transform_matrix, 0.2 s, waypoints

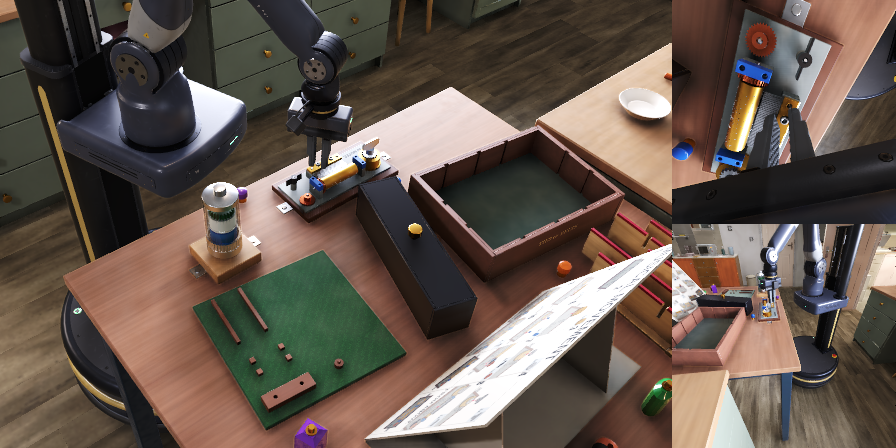R 399 60 895, 0 0 -100, -96 -29 0, 13. Base. Camera 885 -810 1745, -31 62 -72, 87 50 5
matrix: 0.288 -0.958 -0.001 0.399 -0.958 -0.288 0.003 0.060 -0.003 0.000 -1.000 0.895; gripper: 0.013
base: 0.000 0.000 0.000

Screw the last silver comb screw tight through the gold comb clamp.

matrix: 0.607 -0.795 0.002 0.398 -0.795 -0.607 -0.001 0.060 0.002 -0.001 -1.000 0.895
